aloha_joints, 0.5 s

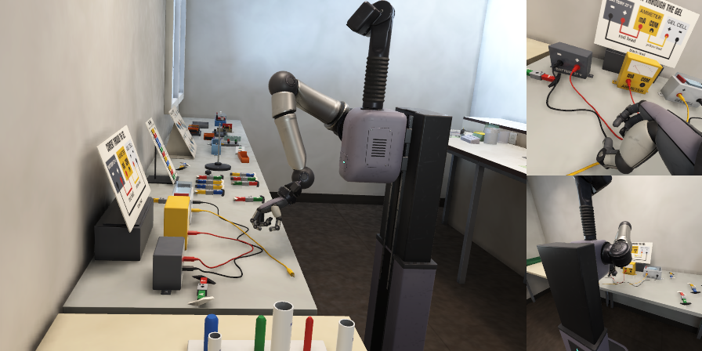R joints 121 -11 36 132 32 58 21, 358 74 78, 10 48 -87, 93 -36 -9, 12, tips 14 22 90, 15 57 91, 5 36 62, -8 34 55. Torso joints 827. Base. Camera 521 1433 568, -10 -97 -23, -99 9 6
[2.115, -0.192, 0.624, 2.297, 0.567, 1.015, 0.366, 0.15, 0.014, 0.022, 0.090, 0.015, 0.057, 0.091, 0.005, 0.036, 0.062, -0.008, 0.034, 0.055, 0.827, 0.000, 0.000, 0.000]

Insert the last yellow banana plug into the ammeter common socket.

[1.819, -0.256, 0.739, 2.119, 0.368, 1.056, -0.137, 0.15, 0.014, 0.022, 0.090, 0.015, 0.057, 0.091, 0.005, 0.037, 0.062, -0.008, 0.034, 0.055, 0.827, 0.000, 0.000, 0.000]
